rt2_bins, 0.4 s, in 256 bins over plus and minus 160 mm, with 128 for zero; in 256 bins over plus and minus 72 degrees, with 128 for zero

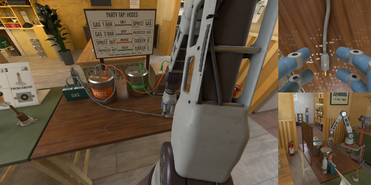R 567 -245 60, 0 -1 -100, 75 -66 1, 35, tips 19 -27 147, 18 25 147, -18 26 147, -18 -26 147. Base. Head -35 38. Camera 299 141 547, 65 -45 -62, -57 -82 0

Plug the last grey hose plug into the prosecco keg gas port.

0 128 128 100 128 128 127 206 128 129 128 128 127 128 128 127 128 128 129 128 128 128 128 128 128
